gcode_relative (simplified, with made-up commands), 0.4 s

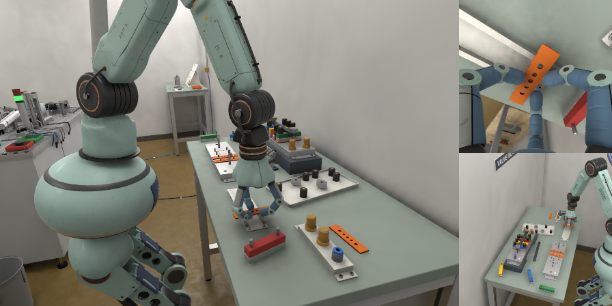R 292 -294 25, 0 -1 -100, 6 -100 1, 25, tips 0 -23 132, 16 11 131, -16 11 131. Base. Camera 116 -816 390, 21 91 -35, 97 -24 -4

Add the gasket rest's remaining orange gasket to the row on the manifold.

G91 G1 X3.1 Y64.0 Z51.3 A1.0 B0.2 C31.4 S10.7
M100 (thumb) 0.0 1.2 0.0
M100 (middle) 0.4 -1.5 0.3
